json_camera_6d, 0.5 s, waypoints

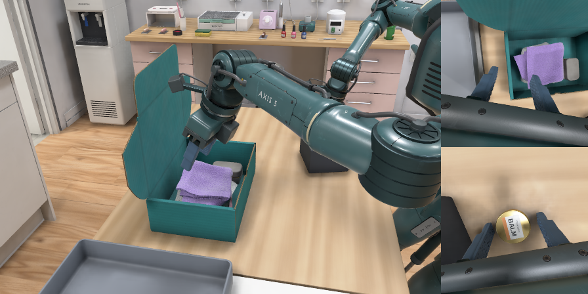R 307 -47 1255, -24 84 49, 5 -50 87, 72. L -46 17 776, -34 68 65, 50 -45 74, 54. Base. Camera 1411, -3 -87 -50
{"right": {"position": [0.307, -0.047, 1.255], "rotation": [-0.970, -0.232, -0.076, 0.051, -0.498, 0.866], "gripper": 0.072}, "left": {"position": [-0.046, 0.017, 0.776], "rotation": [-0.798, -0.572, 0.191, 0.501, -0.452, 0.738], "gripper": 0.054}, "base": [0.000, 0.000, 0.000]}

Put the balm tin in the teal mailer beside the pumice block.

{"right": {"position": [0.307, -0.047, 1.255], "rotation": [-0.970, -0.232, -0.076, 0.052, -0.498, 0.866], "gripper": 0.072}, "left": {"position": [-0.117, 0.049, 0.704], "rotation": [-0.584, -0.798, 0.144, 0.675, -0.380, 0.632], "gripper": 0.054}, "base": [0.000, 0.000, 0.000]}
